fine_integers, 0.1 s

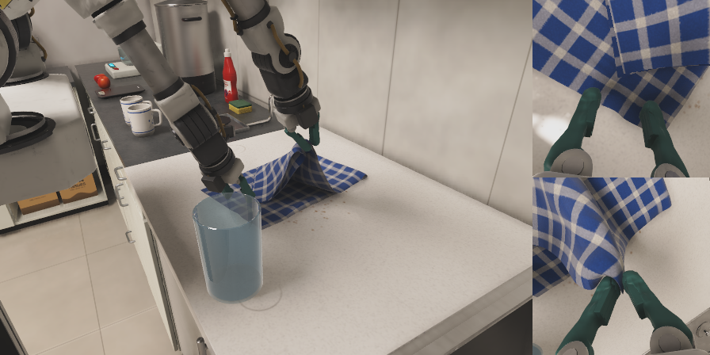R 539 -142 149, 39 6 -92, 92 -9 38, 4. L 403 -82 46, 42 14 -90, 50 -86 9, 40. Camera 148 -701 430, 41 79 -47, 87 -48 -5
53898,-14167,14942,21117,19497,4893,360,40323,-8178,4630,-29202,-8224,-7055,4000

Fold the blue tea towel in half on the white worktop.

56400,-13076,16984,22366,17834,5766,560,41780,-9683,4873,-28431,-13082,-5481,4000
